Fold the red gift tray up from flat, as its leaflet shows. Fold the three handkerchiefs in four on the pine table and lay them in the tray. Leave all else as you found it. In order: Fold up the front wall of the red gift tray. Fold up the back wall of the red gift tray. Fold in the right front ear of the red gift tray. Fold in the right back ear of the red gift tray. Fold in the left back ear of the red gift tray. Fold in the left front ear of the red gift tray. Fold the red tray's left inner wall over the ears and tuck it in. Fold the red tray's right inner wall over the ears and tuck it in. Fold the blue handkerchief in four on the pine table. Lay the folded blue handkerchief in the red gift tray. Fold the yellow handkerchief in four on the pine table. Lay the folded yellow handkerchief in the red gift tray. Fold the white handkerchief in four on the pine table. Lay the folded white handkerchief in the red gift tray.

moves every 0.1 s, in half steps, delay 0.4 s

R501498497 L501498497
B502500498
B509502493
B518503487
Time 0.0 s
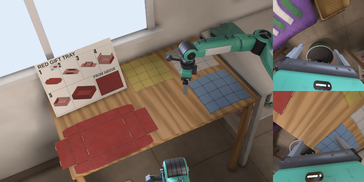C546 R537782528500600500521500598110e627740550 L512788384500600500522500598110e527746294

B527504480
B535506474
B541507469
B547507464
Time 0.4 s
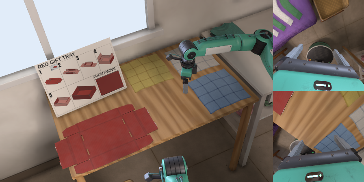C546 R537781530500600500522500598110e627740550 L510787386500600500524500597110e525746295

B552507460
B556508458
B559509456
B560509455
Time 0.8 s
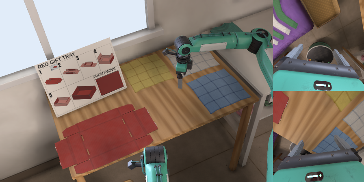C546 R533782540500600500530500595110e624740553 L493788399500600500532500595110e503746306

B559508456
B556508458
B553508459
B549507463
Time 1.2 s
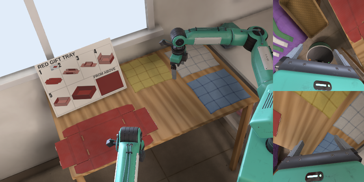C546 R529782557500600500543500591110e621740557 L471788422500600499544500590110e470746328

B543506468
B536505473
B528505478
B520504485
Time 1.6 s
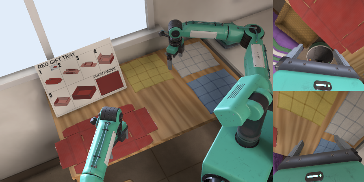C546 R527782574500600500554500584110e619740562 L452788447500600499555500583110e438746354

B511502492
hold
hold
hold
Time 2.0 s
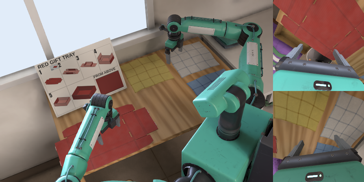C546 R527782584500600500560500580110e618740565 L443788464500600499561501579110e420746374

hold
hold
hold
hold
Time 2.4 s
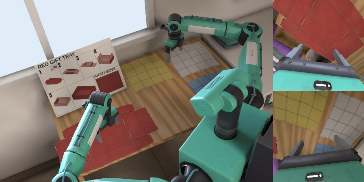C546 R527781585500600500561500579110e617740566 L442787465500600500562501579110e417746377

R494498489500498500500 L499500498500504500500
R486500482500494500500 L496502499500510500500
R479502473500490500500 L494506500500516500500
R473504467500486500500 L492506501500522500495
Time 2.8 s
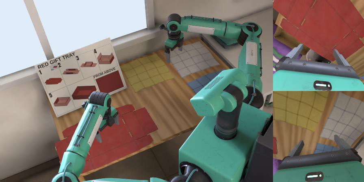C546 R527782585500600500561500579110e617740566 L442788465500600499562500579110e417746378

R465506457500484500500 L490508501500528500500
R459506450500482500497 L488510502502532499493
R456506447500480500500 L489512504502532499500
R456508447500480500496e458492505 L489510504500532500497
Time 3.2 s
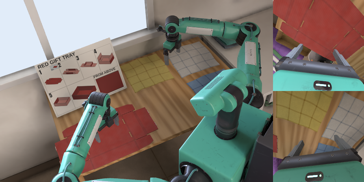C546 R523782581500600500556500583110e615740566 L441789466500600499569501573110e417747378

R456508447501480502500e455490504 L489510504501534502500
R456506447501480502500e453490503 L488510502501534502500
R458506448500480500500 L488510502500532500500
R456506449500480500500 L489512504500532500495
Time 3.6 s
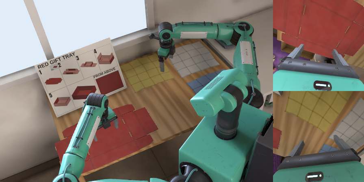C546 R514784570500600500544500590106e608739568 L438791467500600500584500554100e417749378

R456508447500480500500 L489512504500534500500
R456508447500480500497 L489510504500534500500
R456508449498480501500 L489510504500532500500e500502506
R455510451498478501500 L489510504500532500495
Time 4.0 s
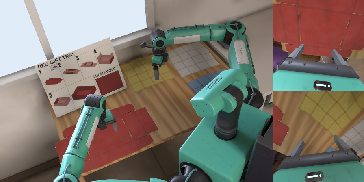C546 R504786559500600501529499596106e598737568 L435794468500600500595500531095e417751378

R453510452501478502500 L490510503502534499500
R453512452501478502500 L489512504503534501500
R452510455500478500500 L487510504501532502500
R452512455500478500497 L489510504500532500495
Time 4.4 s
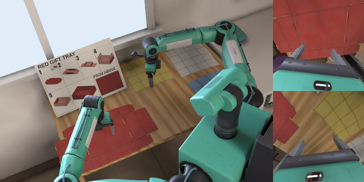C546 R494788548500600500514500599103e586736568 L432796469500600499600500506090e417752379

R450514457498482501500e440502484 L490510503500534500500
R449514458498486501500 L490510503500534500500e499504504
R447512460498488501500 L489508504500532500500
R448514462498488501500 L487506504501532502495
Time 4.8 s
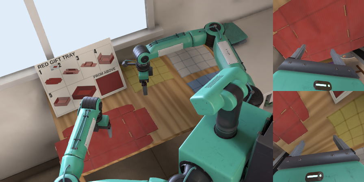C546 R483791538501600500497500600102e574736567 L430799470500600500598500480085e417753379

R449518464498488501500 L489512504500534500500
R447518467498488501500 L489512504500534500500
R446520469498486501500 L489510504500532500500
R445520472498486501500e440512471 L490510503500532500495
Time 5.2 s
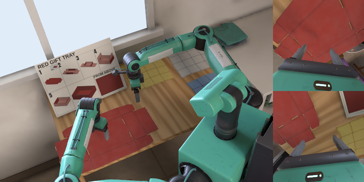C546 R472795529501600499486501599100e560737563 L427802472500600500590500456080e417754380

R445520472496488501500 L490510503501534502500
R445518472496488501500 L489510504501534502500
R443520472498486501500 L489510506500532500500
R445520473498486501500 L489510506502532499496
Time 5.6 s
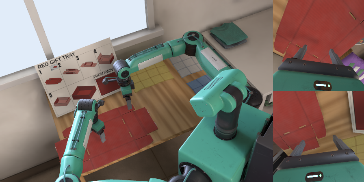C546 R460800522501600497476503597100e547740558 L424804473501600499575499434075e417756381

R454516475498490501500 L490508503502528499500
R462512481498492501500 L494506502500524500500
R472510486500492500500e469506474 L497504503500518500500e499498509
R480506490 L499502503501512502500
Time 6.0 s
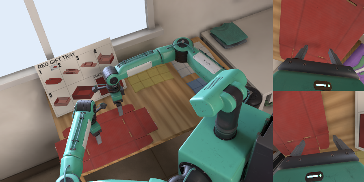C546 R447804516502600495466506594100e535744550 L421807474500600500556499417071e417757381

R490500495501498502500 L500498500501506502500
hold
hold
hold
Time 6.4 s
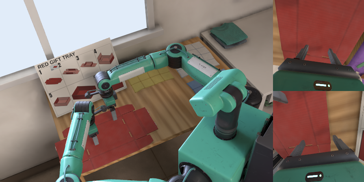C546 R439807512503600494460507591100e526746544 L420809474501600500542500409071e417758382

hold
hold
R504496499
R504496501 L504496501
hold
